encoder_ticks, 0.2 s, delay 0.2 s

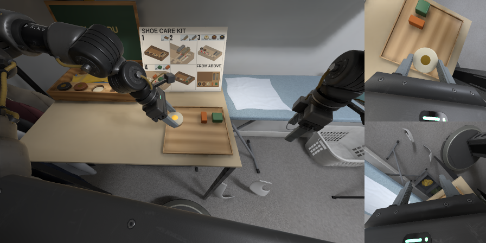R joints 130 43 -120 126 -73 22 103, 431 -300 1021, 0 0 -100, -91 41 0, 70. L joints 112 38 -104 135 -50 -2 -62, 428 101 1002, 17 -49 -85, -95 -33 0, 60. Torso joints 690. Base. Head 10 52. Camera 125 13 1379, 61 11 -79, 18 -98 0
3530,2542,684,3485,1221,2302,3216,70,3324,2486,869,3587,1482,2026,1340,60,690,0,0,2048,2163,2639

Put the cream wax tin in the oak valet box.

3529,2542,684,3485,1221,2301,3217,70,3358,2656,832,3552,1445,2077,1271,50,691,0,0,2048,2163,2639
